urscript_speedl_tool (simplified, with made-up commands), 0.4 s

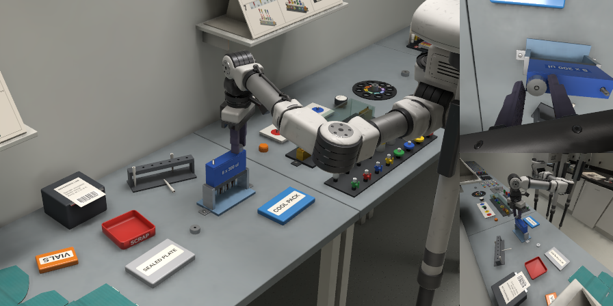R 18 892 1548, 0 100 0, -40 0 -92, 32. Base. Camera 1038, 0 51 86, 100 0 0

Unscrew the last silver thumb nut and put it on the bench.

speedl(in_tool([0.000, 0.001, -0.001, -0.01, 0.00, -1.03]), a=5)
rq_move(211)
set_base([0.000, 0.000, 0.000])
